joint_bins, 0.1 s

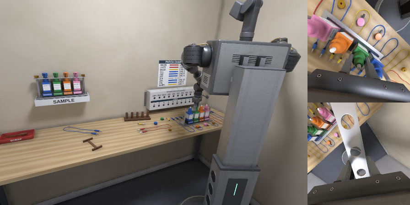R joints 107 33 -114 132 -70 1 6, 400 -222 1151, 0 0 -100, 1 -100 0, 43. L joints 82 -7 -132 58 -50 13 -147, 565 42 938, 0 0 -100, -77 64 0, 34. Torso joints 947. Base. Camera -852 495 1477, 94 -4 -33, -2 -100 5

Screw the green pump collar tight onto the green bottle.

128 128 128 128 128 128 128 77 128 129 129 130 128 127 129 107 128 128 128 128
